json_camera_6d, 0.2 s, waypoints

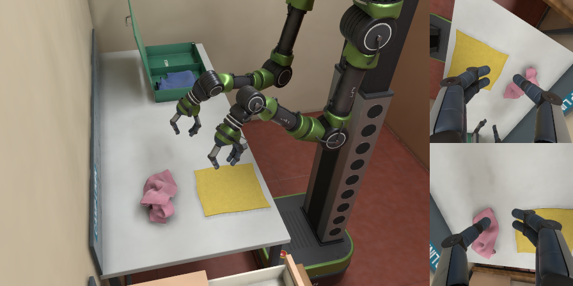R -121 -47 1565, -18 77 61, 97 2 26, 36, tips 0 -27 145, 12 26 147, -12 26 147. L 31 64 1303, -9 79 61, -84 28 -47, 39, tips 0 29 145, 12 -27 147, -12 -27 147. Base. Camera 1953, 1 -76 -65
{"right": {"position": [-0.121, -0.047, 1.565], "rotation": [-0.192, -0.632, 0.751, 0.965, 0.016, 0.260], "gripper": 0.036, "thumb": [0.000, -0.027, 0.145], "index": [0.012, 0.026, 0.147], "middle": [-0.012, 0.026, 0.147]}, "left": {"position": [0.031, 0.064, 1.303], "rotation": [0.543, 0.552, -0.633, -0.835, 0.277, -0.475], "gripper": 0.039, "thumb": [0.000, 0.029, 0.145], "index": [0.012, -0.027, 0.147], "middle": [-0.012, -0.027, 0.147]}, "base": [0.000, 0.000, 0.000]}

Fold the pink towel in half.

{"right": {"position": [-0.121, -0.047, 1.566], "rotation": [-0.192, -0.631, 0.751, 0.966, 0.015, 0.260], "gripper": 0.036, "thumb": [0.000, -0.026, 0.145], "index": [0.012, 0.026, 0.147], "middle": [-0.012, 0.026, 0.147]}, "left": {"position": [0.030, 0.064, 1.304], "rotation": [0.543, 0.551, -0.634, -0.835, 0.277, -0.474], "gripper": 0.039, "thumb": [0.000, 0.029, 0.145], "index": [0.012, -0.027, 0.146], "middle": [-0.012, -0.027, 0.147]}, "base": [0.001, 0.027, 0.000]}
